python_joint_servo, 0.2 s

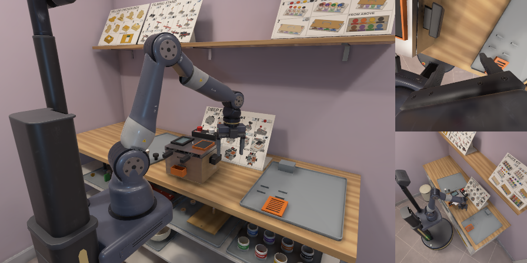R joints 24 26 91 0 63 -67, 442 -173 176, 0 0 -100, 67 -74 0, 86. Torso joints 505. Base. Camera -376 -580 563, 78 55 -31, 57 -82 0
arm.servo_j([0.425, 0.458, 1.586, 0.000, 1.103, -1.164])
arm.gripper.move(0.086)
torso.move(0.505)
base.move(0.000, 0.000, 0.000)

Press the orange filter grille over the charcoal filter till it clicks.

arm.servo_j([0.531, 0.517, 1.540, -0.009, 1.086, -1.104])
